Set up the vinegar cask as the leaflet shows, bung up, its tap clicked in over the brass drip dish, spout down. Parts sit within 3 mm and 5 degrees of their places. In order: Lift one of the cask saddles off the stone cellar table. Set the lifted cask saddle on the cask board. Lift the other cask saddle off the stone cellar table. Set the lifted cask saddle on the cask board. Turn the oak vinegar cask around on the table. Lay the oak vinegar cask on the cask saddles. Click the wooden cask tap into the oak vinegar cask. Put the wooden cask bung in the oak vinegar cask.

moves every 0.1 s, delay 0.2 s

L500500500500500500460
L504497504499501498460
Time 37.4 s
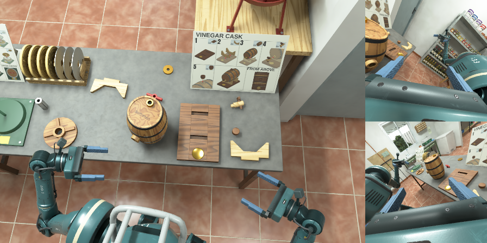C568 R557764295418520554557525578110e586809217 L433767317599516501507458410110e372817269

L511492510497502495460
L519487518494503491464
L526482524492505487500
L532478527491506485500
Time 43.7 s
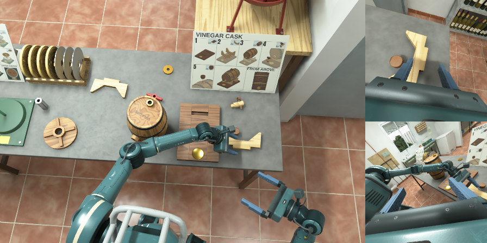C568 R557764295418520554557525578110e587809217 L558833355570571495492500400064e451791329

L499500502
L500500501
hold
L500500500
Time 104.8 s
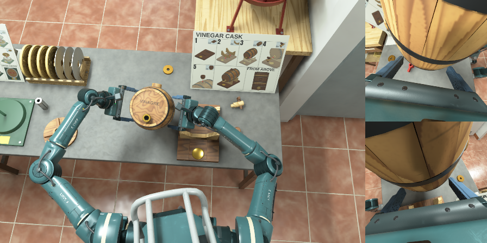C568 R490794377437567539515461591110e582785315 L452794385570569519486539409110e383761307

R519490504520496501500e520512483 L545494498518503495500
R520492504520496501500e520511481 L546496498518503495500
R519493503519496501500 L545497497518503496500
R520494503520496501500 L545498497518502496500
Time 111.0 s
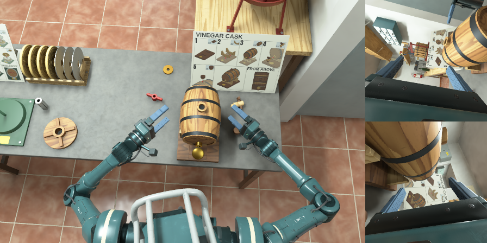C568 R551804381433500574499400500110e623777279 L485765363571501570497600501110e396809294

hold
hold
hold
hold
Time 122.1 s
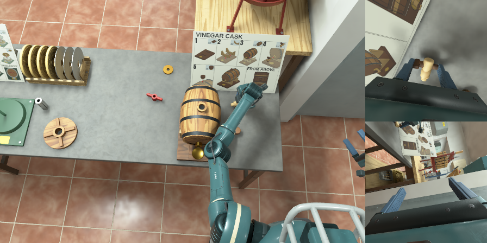C568 R676804354454501589499400500110e718777237 L567837409493597523527524407059e534789332

L500451500
L500451500
L500452500
L500452500
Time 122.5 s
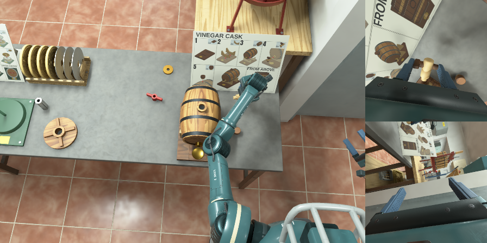C568 R676804354454500589499400500110e718777237 L568817409493597523527525407059e532780334

L501451500e503467504
L500452500500500501500e503465502
L499453500
L500464500
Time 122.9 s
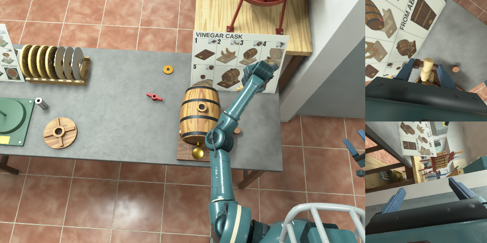C568 R676804354454500589499400500110e718777237 L568795409493597523528524407059e534767337

L500477500
L500487501
L501493500
hold
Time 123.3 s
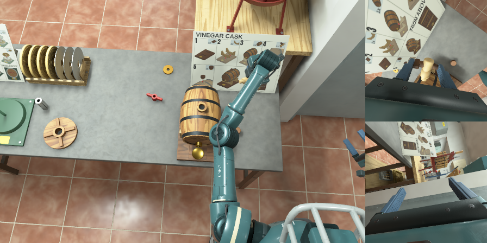C568 R676804354454500589499400500110e718776237 L568779409493597523528524407059e537756337

L500499500
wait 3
B500501500
B500503500
B499505500
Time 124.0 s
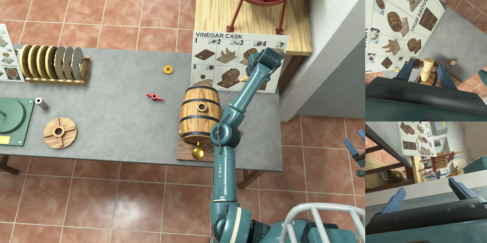C568 R676804354454500589499400500110e718776237 L568777409493597523528524407059e537754337

B499508500
B498511501
B498514501
B497517500
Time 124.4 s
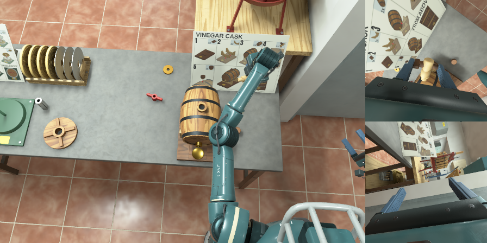C568 R674804354454500589500400500110e716776237 L566777409493597523528525407059e535755338

B497519500
B497521501
B497523501
B496526501
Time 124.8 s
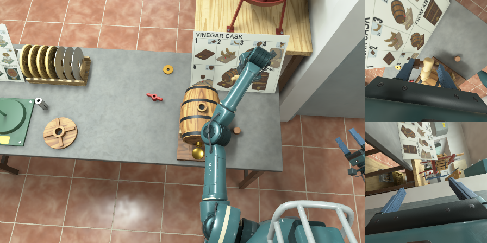C568 R666804355454500589499400500110e709776238 L558777410493597523528524407059e528755339

B496528501
B496530501
B495531501
B495533501
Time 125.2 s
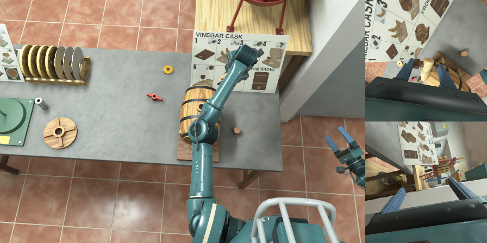C568 R655804358454500589499400500110e698776241 L546777412492597523528524407059e517755340

B495535501
B495536501
B494537501
B494538501
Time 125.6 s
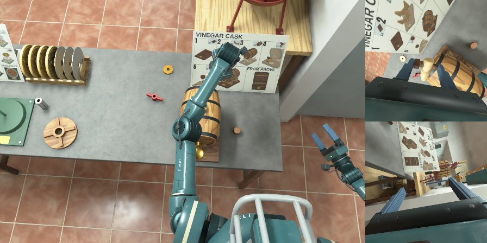C568 R640804360454500589499400500110e683776244 L532777415492597523528525407059e502755343

B494538501
B494539501
B495539501
B495539502
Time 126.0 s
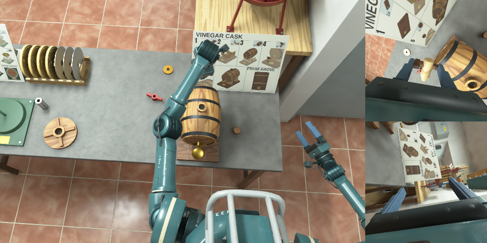C568 R623804363453500588499400500110e666776247 L514777417492597523529524407059e485755345

B494539502
B494539501
B494538501
B494537501
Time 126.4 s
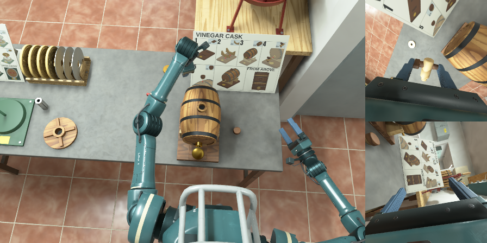C568 R605804367453501588500400500110e649776250 L496777420492597523529524408059e467755348

B495537501
B495535501
B495534501
B495532501
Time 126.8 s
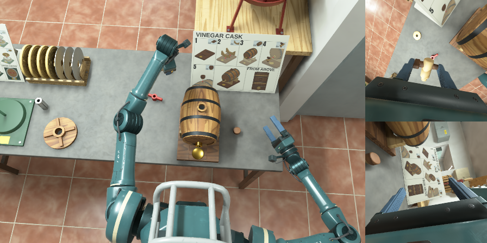C568 R588804369453500588499400500110e633776253 L479777422492597523529524408059e450755350

B495531501
B496530501
B496528501
B496525501
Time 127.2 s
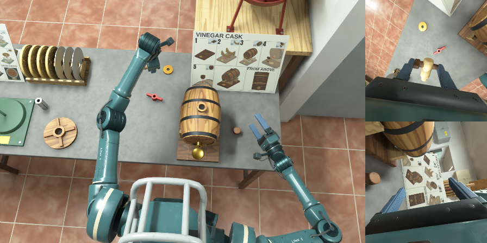C568 R573804372452500588499400500110e618776256 L464777425492597523530524408059e435755352

B497522501
B497520500
B497518500
B498516501
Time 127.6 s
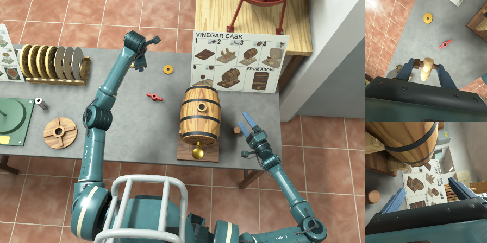C568 R561804374452500588499400500110e607776258 L452777426492597523530524408059e424755354

B498513501
B499510500
B499507500
B499504500
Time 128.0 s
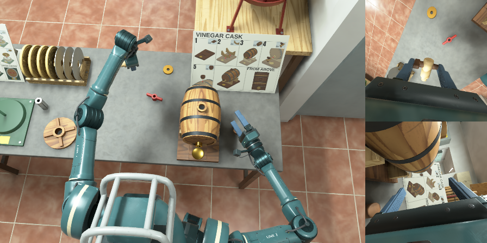C568 R554804375452501588499400500110e600776259 L445777427492597523530524408059e416755355

hold
hold
hold
hold
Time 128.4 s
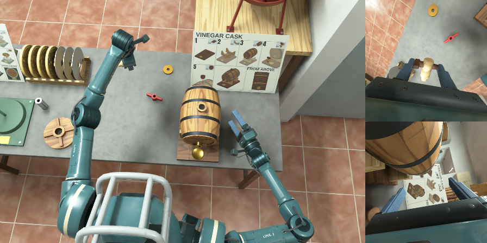C568 R552804375452501588499400500110e597776259 L443777428492597523530524408059e414755355

hold
R502499500497501503460 L506493499502503498500
R505497501494503506460 L514486498505506496500
R507495501491505508460 L521477497507510494500
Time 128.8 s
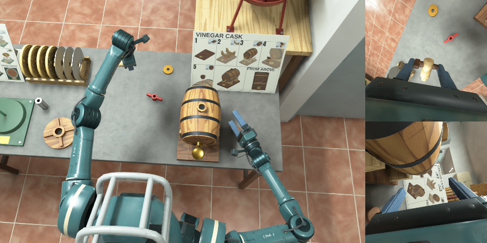C568 R552804375452501588500400501110e598776259 L443777428492597523530525408059e414755355

R508494501488506511460 L526472496509513493500
R509493501487506512460 L529470494510514492500
R509493501487506512464 L528473493510513492500
R509495501487507512500 L528476491510513491500
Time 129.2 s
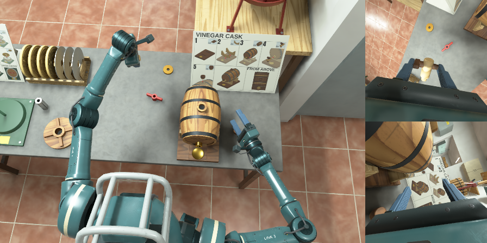C568 R555802376458508590515402516076e598774258 L453766426506593535517534407059e413754355

R508496500487507512500 L527480489510514491500
R507497499487506512500 L527484486510514492500
R506497498487506512500 L526488483510514492500
R505498497487506513500 L525492481510514492500e494519500
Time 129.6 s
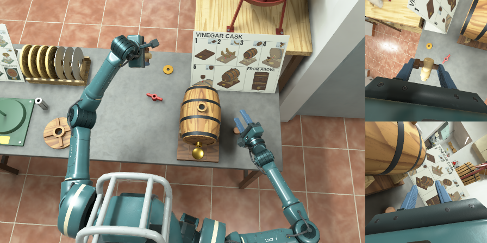C568 R559800376465520592535412532045e599771256 L466756422526585546503547412059e410755355

R503499496487505513500e502485500 L524496479510513492500
R502500495487505512500e501486501 L524498477510513491500
R501500494487505512500e501490499 L523500476509514491500
R500501493487505513500 L523504473509514492500
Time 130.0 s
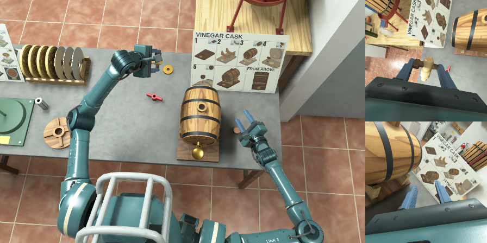C568 R561799375467531589553428545045e600766255 L477753413545573552492561421059e407763355

R500502493487505512500 L522506472510514492500
R499503492487505512500 L522509470510514492500
R497503491487505513500 L521511468510514492500
R496504491487505513500 L521514466510514491500
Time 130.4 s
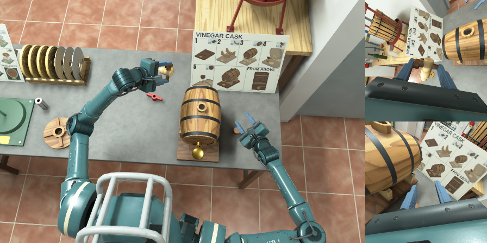C568 R561800371467543584569450553045e600762254 L487755401564558550485573434059e403774353

R495505490487504513500 L520517465510514491500
R494506489487504513500 L520520463510514492500
R494506489487504513500 L519521461509513492500
R493506489487504513500 L518524459509513492500
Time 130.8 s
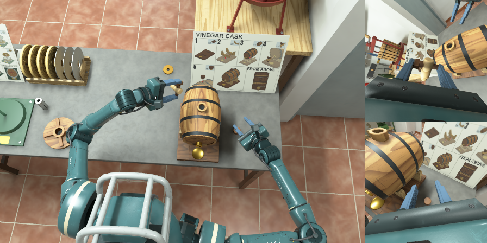C568 R559802367463552577580476555045e601762253 L497762386580542542482585450059e399787349

R492506488487504513500 L517528458510513492500
R490506487487503513500 L515530459509513492500
R490507487487503513500 L514531458509513493500
R490507487487503513500 L513532459508511493500
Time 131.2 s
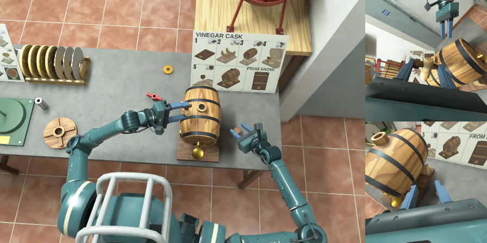C568 R556805362456559568585504552045e601762253 L505773367592526530484593467059e396801340

R489507487486503513500 L511533460508510493500
R489507486486502513500 L510533460508510494500
R488507486487502514500 L510535461507510495500
R487507486487502514500 L510536460506510495500
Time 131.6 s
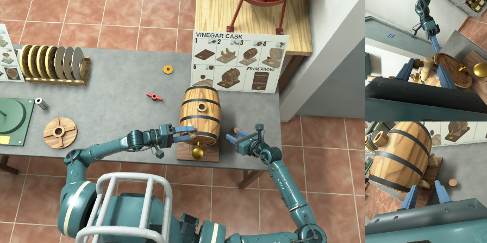C568 R551808356447562557584531544045e601762252 L510788349598513517490598482059e391812329

R488507486487502513500e500500500 L510543461504510497500
R488506486487502513500e500498500 L510538464506510495500
R487504486487501513500e500501500 L508535468506509495500
R487505486487500514500 L507533487505507496500
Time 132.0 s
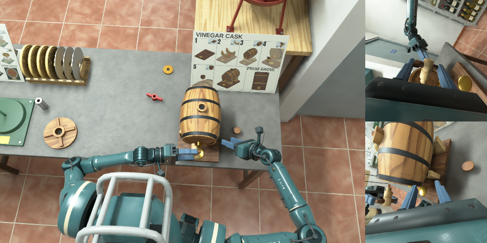C568 R546811349436561547576556533045e601763252 L514804332600504503496600493059e387817322

R487504486487500514500 L506530507503505498500
R487503486487501514500 L503521517
R487503486487500513500 L501511515
R487503486487500514500 L500506509
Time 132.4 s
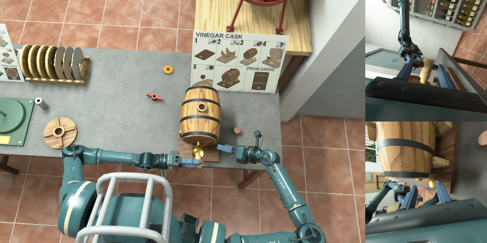C568 R540812343424554536563576519045e600764252 L517817329600499494501600500059e388808333

R485503489488500513500 L501503504
R479506498489500511500 L501501502
R475509508492500508500
R479509512496500504500
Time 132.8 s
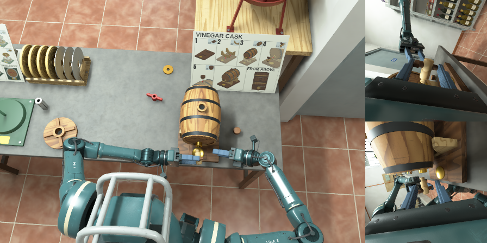C568 R533814338414544527546589502045e600767253 L517820332600499494501600500059e390802338

R487506511
R494504506
R497502503
R498501502
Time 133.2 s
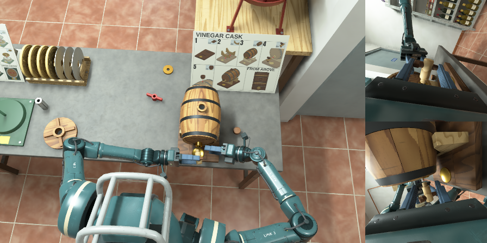C568 R525817342412540524541591497045e598771261 L517820332600499494501600500059e390802338

hold
hold
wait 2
R500499499500500501500 L500501500500505501500
R500498498 L499502500499511502500
